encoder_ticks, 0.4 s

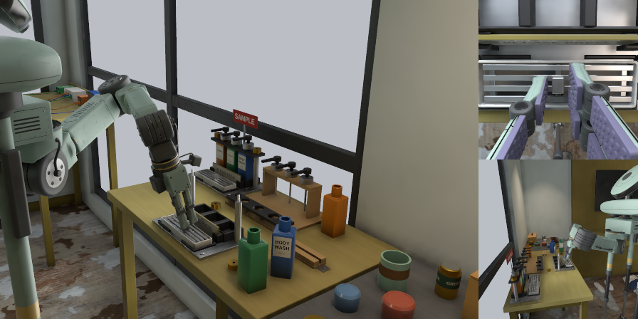R joints -23 107 73 142 83 91 -106, 465 -241 47, 28 -8 -96, -26 -96 0, 20. Torso joints 564. Camera -271 -987 545, 75 59 -32, 62 -78 2
1781,3269,2877,3667,2987,3082,845,20,564

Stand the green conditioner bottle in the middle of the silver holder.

1830,3270,2810,3606,2950,3089,1014,45,563
